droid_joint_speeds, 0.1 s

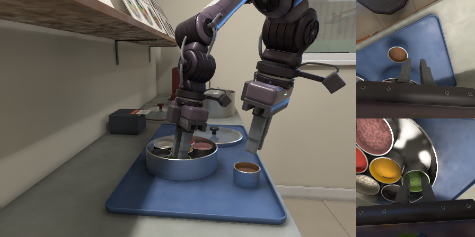R joints 58 -4 -106 47 -46 -18 108, 494 64 56, 18 11 -98, -51 86 0, 22. L joints 54 50 -103 111 -44 -40 106, 340 145 118, 18 -10 -98, 50 87 0, 17. Torso joints 944. Base. Camera 423 607 280, 13 -96 -24, -99 -13 -1

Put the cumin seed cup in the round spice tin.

[0.38, 0.54, -0.17, 1.03, -0.16, -0.06, 0.52, 0.58, -0.07, -0.42, 0.06, -0.20, -0.16, -0.12, 0.25, 0.85, 0.010, 0.000, 0.000, 0.00]
